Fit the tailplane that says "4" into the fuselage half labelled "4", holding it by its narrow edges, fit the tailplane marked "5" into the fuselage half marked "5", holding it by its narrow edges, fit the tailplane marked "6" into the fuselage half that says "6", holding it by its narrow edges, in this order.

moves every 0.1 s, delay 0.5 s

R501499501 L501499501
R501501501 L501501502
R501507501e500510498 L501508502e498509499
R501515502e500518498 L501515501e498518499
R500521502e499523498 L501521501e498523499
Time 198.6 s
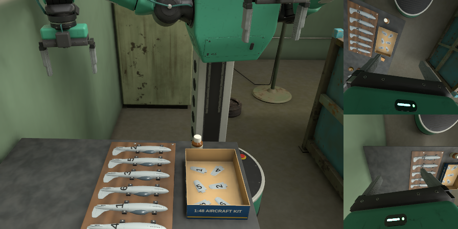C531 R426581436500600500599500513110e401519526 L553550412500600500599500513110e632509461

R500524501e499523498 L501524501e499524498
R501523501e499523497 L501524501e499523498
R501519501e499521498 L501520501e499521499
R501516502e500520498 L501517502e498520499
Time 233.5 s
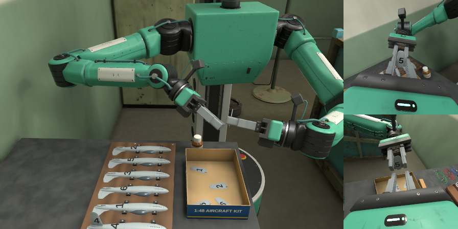C531 R528608407570547447471451418039e409593479 L533602410405498530525552582026e648620462

R501490501506497510500 L500501499502488487500
R502491500505496510500 L501500499502488487500e510452495
R503492499504496510500 L500500499503488487500
R503493499504496509500 L500500499502490489500
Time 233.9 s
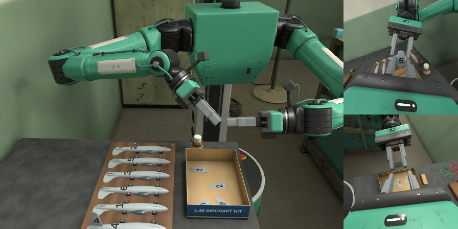C531 R527604408564561454479457412039e412589473 L532603409402517512518544588026e658609461

R503495500503497507500 L500501499502492492500
R502496500501498505500 L501500500501494494500
R501497501500499503500 L501499501500497496500
R501498501 L501499501500499498500
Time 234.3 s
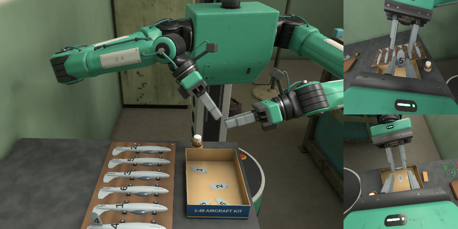C531 R527600408556574464490463408039e417586465 L531604408407536494509537592026e663589459

R501498501500500501500
hold
R501499501
hold
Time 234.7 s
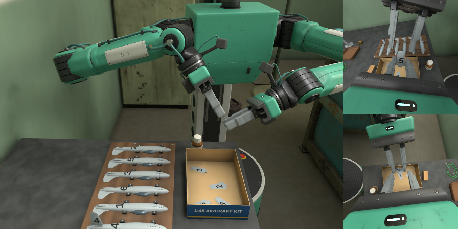C531 R528598407551580469497465406039e421583461 L531605407413547485503535594026e662577459

hold
hold
hold
R504502500499498496500e497503503
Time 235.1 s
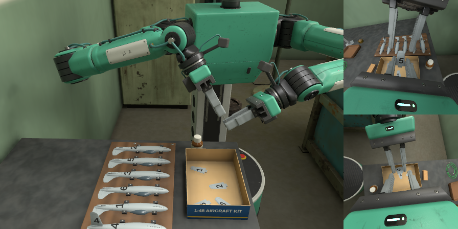C531 R528598407550581469497466406039e421583461 L531605407413548485503535594026e662576459

R506506500498497492500e494508507
R507508500498497491500e493510508
R507508500498497491497e495510507
R506505500498498493500e495510506
R504503501499498496500
R502501501500499498497
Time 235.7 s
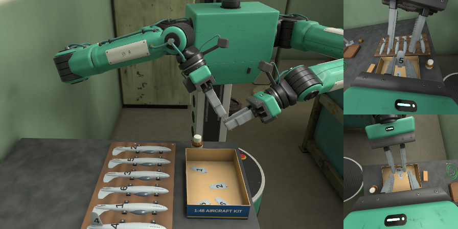C531 R529599407554579469498465406039e420585463 L531605407413548485503534594026e662577459

hold
R501499501500500500497
hold
R501499502500500500497
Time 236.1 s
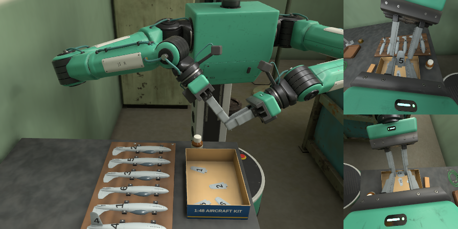C531 R531602406563571469497462407036e418588465 L531605407413548485503535594026e662576459

hold
R500499501500500500497
hold
R501499501500500500497
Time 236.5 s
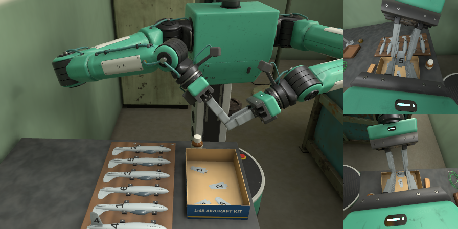C531 R532602406564570470497463407030e418588466 L531605407413548485503535594026e662576459

hold
R501499501500500500497
hold
hold
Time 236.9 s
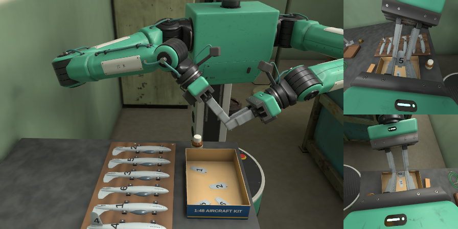C531 R532602406564570470497463407024e417588466 L531605407413548485503535594026e662576459

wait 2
L501499502500499500513
hold
L501499501500500500500
hold
L506497502
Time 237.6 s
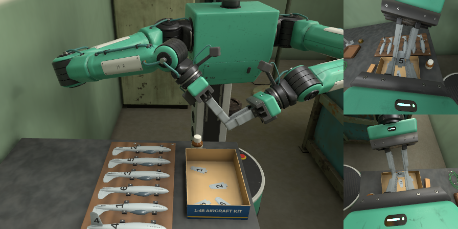C531 R532602406565570470497463407020e418588466 L531605407413548485503535594026e662576459

L516494503
L525493502499503503500
L532495498499508508500
R498500502496496503500 L531499494498512512500
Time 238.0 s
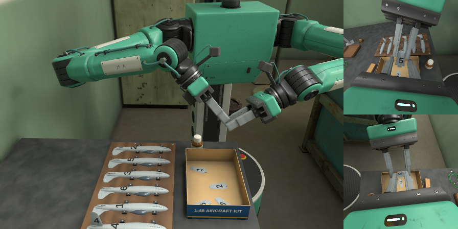C531 R532602406565570470497463407020e418588466 L531605407413548485502534594039e662576459

R492502502490488508500 L523502491497515515500
R483503503484479513500 L516504490496516516500
R477504504478472518500 L514505490496517517500
R474504505475467520500 L514505490497517517500
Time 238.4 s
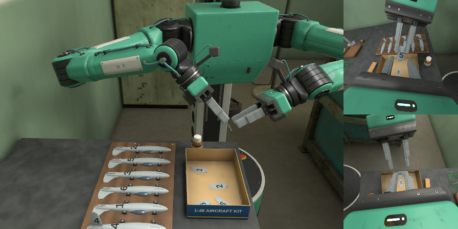C531 R532602406565570470497463407020e418588466 L541603407410543489506535593039e669584463

R473504505475465521500 L514506490497516517500
R473505505476464521500 L514505490496516517500
R473505505478463521500 L514505489496516516500
R473505505479462521500e495495508 L513504490497515515500
